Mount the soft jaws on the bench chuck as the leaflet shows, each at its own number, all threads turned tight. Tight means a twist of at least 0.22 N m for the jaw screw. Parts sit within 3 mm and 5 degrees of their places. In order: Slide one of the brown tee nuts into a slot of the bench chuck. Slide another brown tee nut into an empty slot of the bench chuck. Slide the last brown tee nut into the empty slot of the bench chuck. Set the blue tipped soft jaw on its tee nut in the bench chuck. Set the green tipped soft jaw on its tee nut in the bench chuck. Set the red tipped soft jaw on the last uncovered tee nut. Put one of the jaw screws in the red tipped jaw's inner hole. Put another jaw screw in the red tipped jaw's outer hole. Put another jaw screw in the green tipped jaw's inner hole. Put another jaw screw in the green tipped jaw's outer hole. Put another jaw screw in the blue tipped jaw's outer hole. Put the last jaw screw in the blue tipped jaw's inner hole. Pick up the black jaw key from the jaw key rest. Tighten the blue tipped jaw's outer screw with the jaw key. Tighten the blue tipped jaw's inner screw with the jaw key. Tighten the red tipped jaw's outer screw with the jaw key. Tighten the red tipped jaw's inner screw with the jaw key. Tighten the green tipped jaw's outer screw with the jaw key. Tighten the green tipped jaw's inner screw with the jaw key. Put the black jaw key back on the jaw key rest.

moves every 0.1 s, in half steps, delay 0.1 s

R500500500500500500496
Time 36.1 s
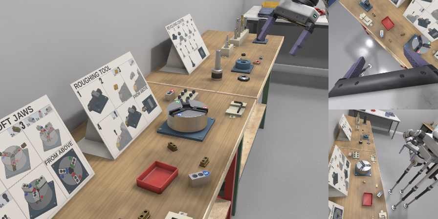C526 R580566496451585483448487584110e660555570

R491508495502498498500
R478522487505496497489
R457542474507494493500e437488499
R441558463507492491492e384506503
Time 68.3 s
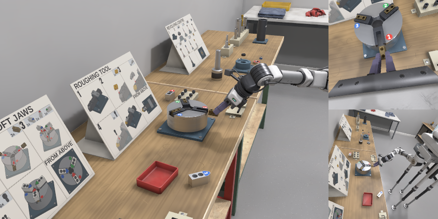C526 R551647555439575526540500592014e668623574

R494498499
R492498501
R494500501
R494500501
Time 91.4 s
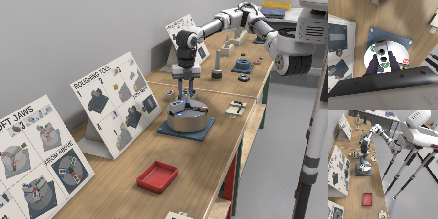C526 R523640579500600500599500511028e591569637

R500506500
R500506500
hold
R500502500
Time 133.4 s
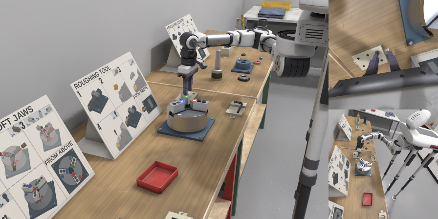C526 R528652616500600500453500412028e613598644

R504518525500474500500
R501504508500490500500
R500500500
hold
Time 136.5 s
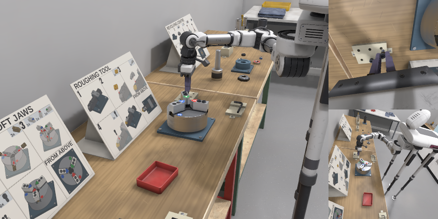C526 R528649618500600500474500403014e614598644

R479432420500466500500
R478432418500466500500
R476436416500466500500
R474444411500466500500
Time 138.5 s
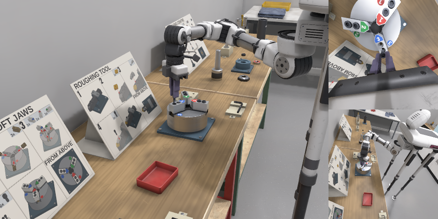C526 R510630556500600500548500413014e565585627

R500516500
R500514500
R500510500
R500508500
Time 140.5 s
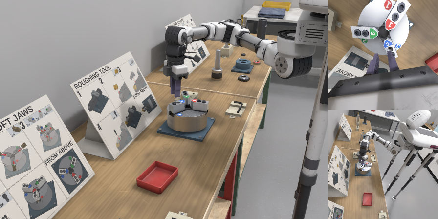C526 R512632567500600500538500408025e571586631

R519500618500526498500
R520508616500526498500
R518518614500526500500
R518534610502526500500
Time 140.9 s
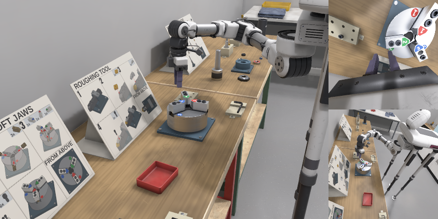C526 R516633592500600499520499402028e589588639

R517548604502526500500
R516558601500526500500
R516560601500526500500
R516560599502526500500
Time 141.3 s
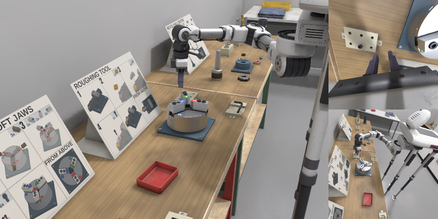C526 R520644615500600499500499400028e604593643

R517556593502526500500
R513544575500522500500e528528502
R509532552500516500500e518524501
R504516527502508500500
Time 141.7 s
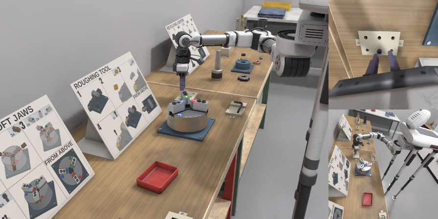C526 R523654633500600499483499401028e612599644

R501504508502504500500
hold
hold
R500500500
hold
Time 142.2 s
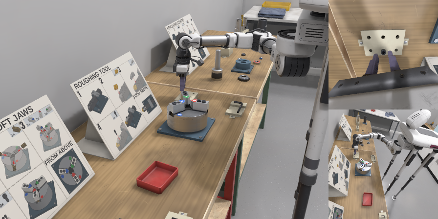C526 R523656635500600500480500402028e613601644

R500506500500500500497
R500516500500500500497
R500524500
R500526500
R500520500
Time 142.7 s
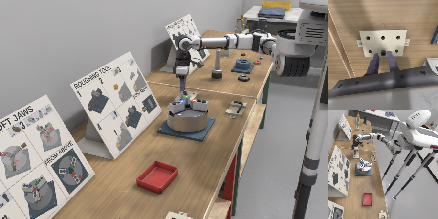C526 R523659635500600500480500402025e613602644

hold
hold
R500500500500500500476
hold
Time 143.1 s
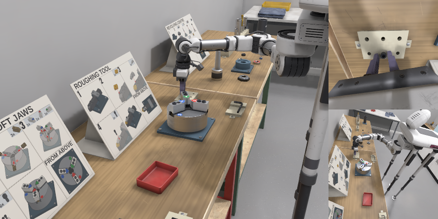C526 R523661635500600500480500402025e613603644

hold
hold
R500498500
R500486500
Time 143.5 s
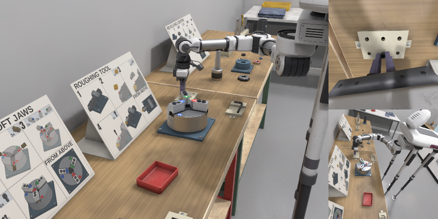C526 R523661635500600500480500402014e613603644

R498474500
R500468500
R500470500
R500482500
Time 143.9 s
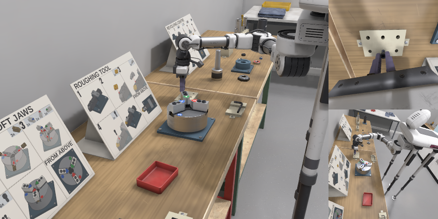C526 R523657635500600500480500402014e613601644

hold
hold
R497484475500490500500
R495466449500482500500
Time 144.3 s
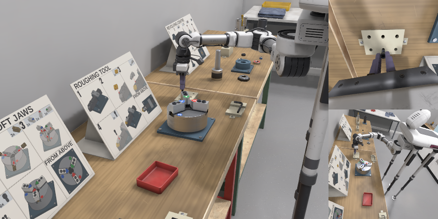C526 R523654635500600500480500402014e613600644

R491450426500474500500
R491442412500470500500
R490438404500466500500
R490436402498466500500
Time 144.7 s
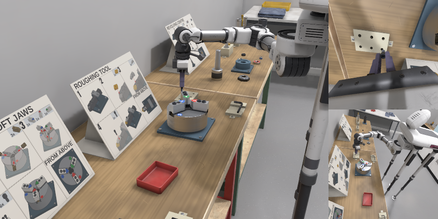C526 R521645620500600500498500400014e608594644

R488436403498466498500e445472488
R488438403500466498500e441472485
R489448397500466500500
R489458393500468500500
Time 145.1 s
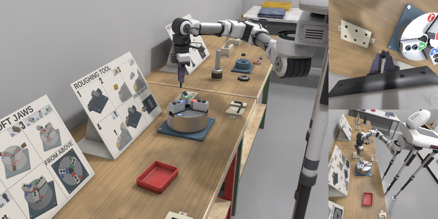C526 R519631599500600500523500403014e597588641

R488478389498468500500
R486492389498468500500
R487504391498468500500
R488512399500470500500
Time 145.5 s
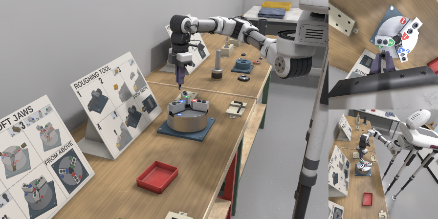C526 R516625576500600500546500411014e581584636

R492520428500480500500
R496522461500490502500
R498514486
hold
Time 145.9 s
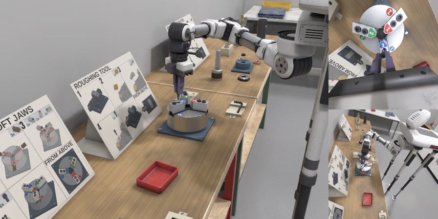C526 R514629560500600501559500419014e570584630

R500502500
hold
R500500500
hold
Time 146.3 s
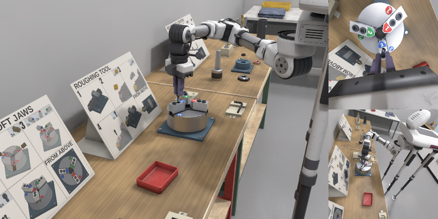C526 R514630559500600500559500420014e570585629

R500502500
R500506500
R500510500
R500514500
R500516500
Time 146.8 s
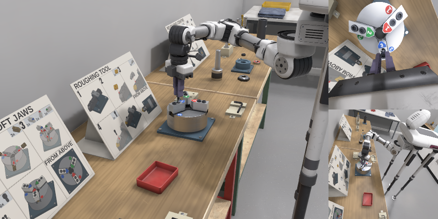C526 R514631559500600500559500420014e570585630

R500514500
R500512500
R500510500
hold
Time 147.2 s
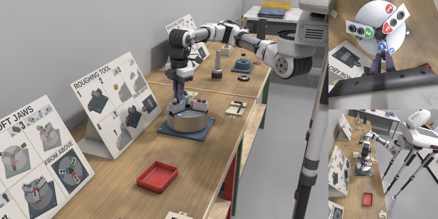C526 R514634559500600500559500420014e570587630

R500502500
hold
hold
R500506500
R500514500
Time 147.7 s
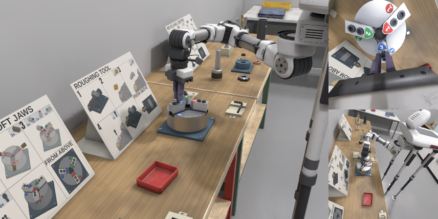C526 R514635559500600500559500420014e570587630

R500516500
R500514500500500500511
R500510500
hold
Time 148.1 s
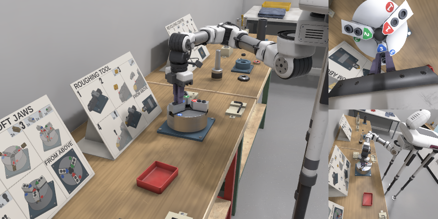C526 R514638559500600500559500420014e570589630

hold
hold
hold
R500498500
R505482495
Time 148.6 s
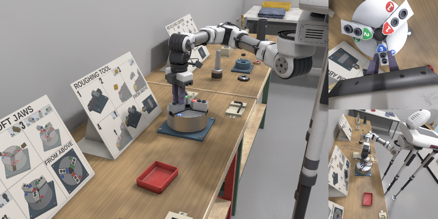C526 R514638559500600500559500420025e570589630

R512466488
R527468468
R541480451
R541488453
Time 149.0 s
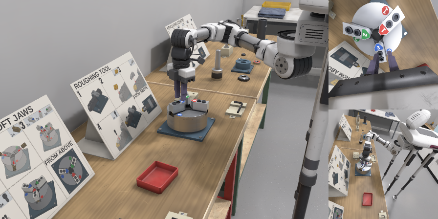C526 R517633556499600500559501419025e569586629

R531490466
R517494480
hold
hold
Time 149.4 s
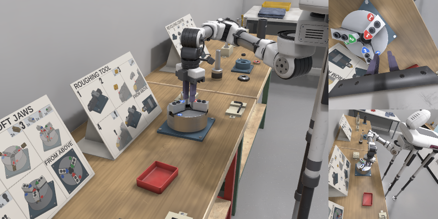C526 R524631548499600500559501419025e566584627

hold
B497502500
B488505500
B476511500
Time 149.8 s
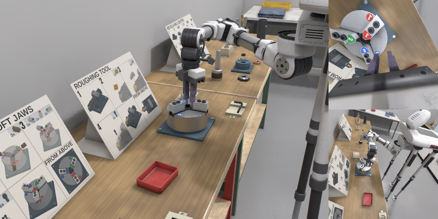C526 R524631548500600500559500420025e567584627

R503498496500500500500 B464516500
B455521500
B448524500
B444526500
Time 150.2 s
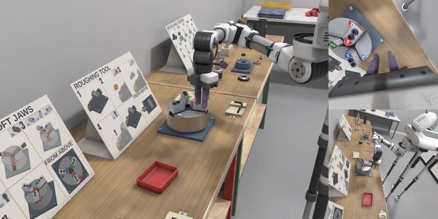C526 R536631534500600500559500420025e576584615

B442526500
B444525500
R500500502 B450523500
B458519500
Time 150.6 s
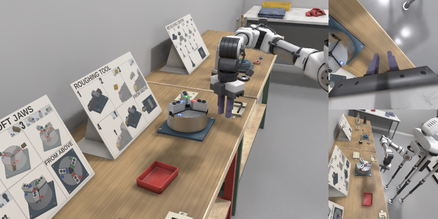C526 R554631514500600500559500420025e594584595

B468514500
B480509500
hold
hold
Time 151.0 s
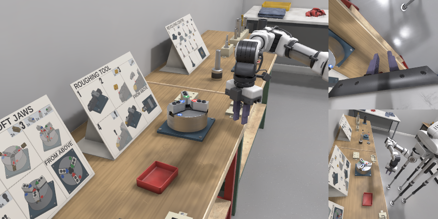C526 R563631503500600500559500420025e605584583

hold
hold
hold
hold
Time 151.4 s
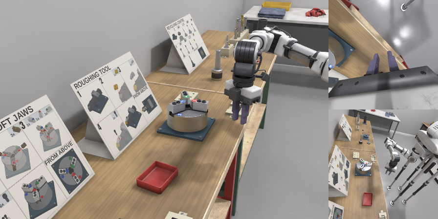C526 R562631504500600500559500420025e604584583

hold
hold
R502502514500526502500
R502506531501554504500
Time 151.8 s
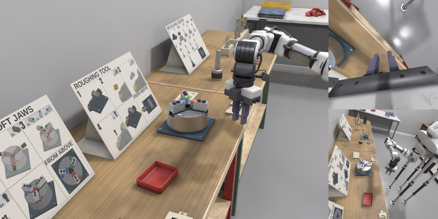C526 R562631504500600500558500418025e605584583

R504510545501578506500
R504512555501592508500
R505512563499600510500
R507512566496602512500
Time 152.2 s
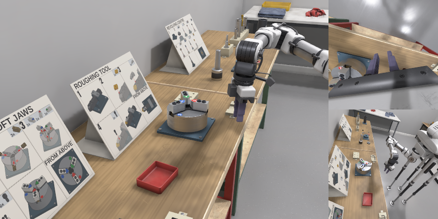C526 R563633514495600502501502400025e613581588

R506514568494600511500
R506514568494600511500
R509514566492602513500
R511514566490600515500
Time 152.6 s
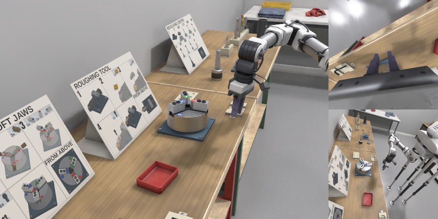C526 R564636529489599505432496427025e628579594

R513516566490600515500
R515518565488600514500e569514514
R513516565486600514500
R515516565484600516500
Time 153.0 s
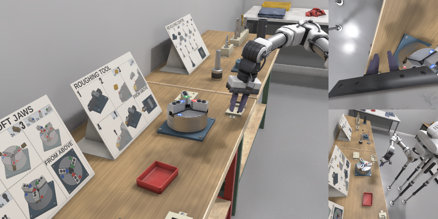C526 R567640543482598507402483493025e644581597

R517516565483598518500
R517518563481598518500
R517516563479598517500e566532502
R519516563479598519500e573538500
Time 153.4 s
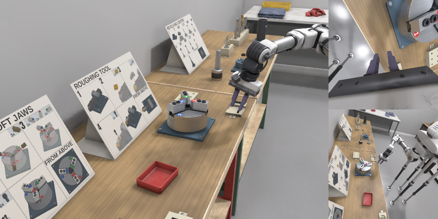C526 R571643557476597510426475562025e659585599

R523518564477598521500
R525518562475596521500
R524518560473596520500
R523516562473596520500
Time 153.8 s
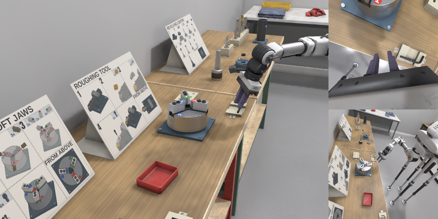C526 R576647570470594512490484598025e675594598

R525518562471594522500
R528518561471594522500
R530520557468594524500
R530520557466594523500e553570467
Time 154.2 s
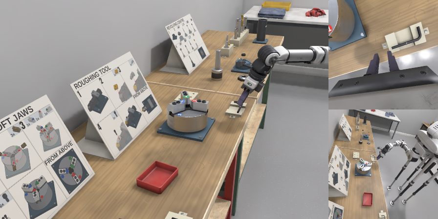C526 R581651583464592515558509581025e689605593

R532520557464592525500
R532518555464590525500
R529518551462590525500
R524516544462588525500
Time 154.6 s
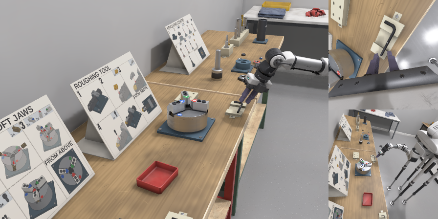C526 R588655595458589518590538521025e700620585

R519512533467576521500
R513508524473558518500
R506504513486532510500
R501502504495510503500
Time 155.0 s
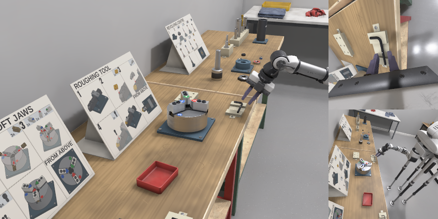C526 R591657602454587520580550467025e704632578

hold
hold
R490512501
R482524501500498500497
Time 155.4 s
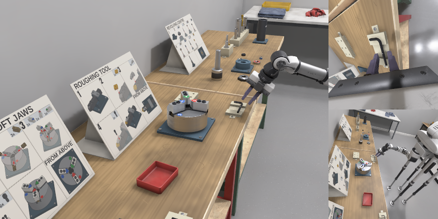C526 R591658602454587520579550465025e704633577

R479528503
R483526504
R485524504
R487522504500500500496
